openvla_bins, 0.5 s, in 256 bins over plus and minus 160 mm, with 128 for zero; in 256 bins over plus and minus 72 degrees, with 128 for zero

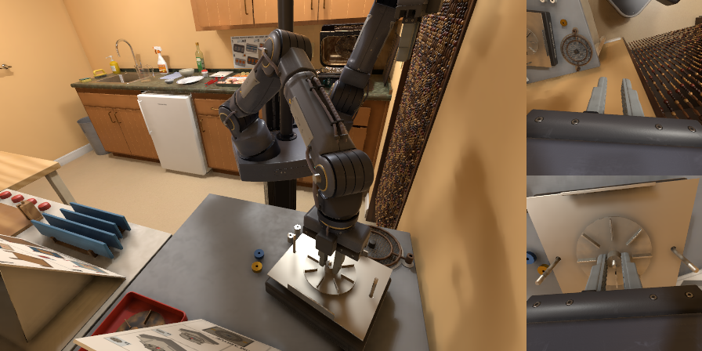R 139 182 500, 6 83 55, 77 31 -56, 19. L 322 -276 548, 7 83 55, 63 -47 62, 20. Base. Camera 539, -6 -83 -56

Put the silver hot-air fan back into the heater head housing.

128 129 128 128 128 128 79 128 128 128 128 128 128 45 128 128 128
